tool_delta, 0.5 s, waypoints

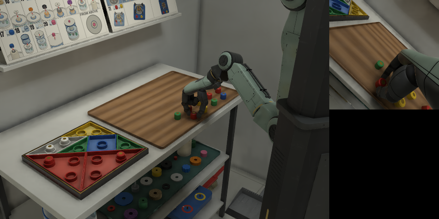R 121 686 1232, 0 100 0, -88 0 47, 11, tips 20 34 148, 21 75 150, 8 52 87, -14 49 77. Base. Camera 718, 0 48 88, 100 -1 0

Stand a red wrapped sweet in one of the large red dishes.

R557528459500500501489t501510498i501492498m500500494r500500495 B500500500
